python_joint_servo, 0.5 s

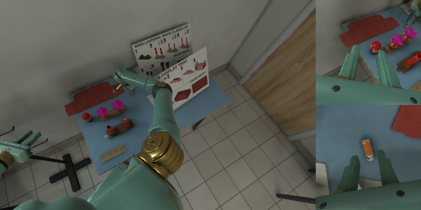R joints 50 50 -64 61 -145 84 -111, 479 -497 53, 1 -19 -98, 99 15 -2, 30. L joints 63 37 -67 102 -119 47 -20, 529 19 300, 38 -75 -54, -89 -45 0, 30. Torso joints 429. Base. Camera 23 -175 997, 24 -33 -91, -78 -63 3
right.servo_j([0.869, 0.881, -1.110, 1.064, -2.527, 1.462, -1.941])
right.gripper.move(0.030)
left.servo_j([1.100, 0.641, -1.174, 1.772, -2.072, 0.822, -0.343])
left.gripper.move(0.030)
torso.move(0.429)
base.move(0.000, 0.000, 0.000)

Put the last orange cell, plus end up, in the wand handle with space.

right.servo_j([0.840, 0.785, -1.097, 0.864, -2.495, 1.335, -1.985])
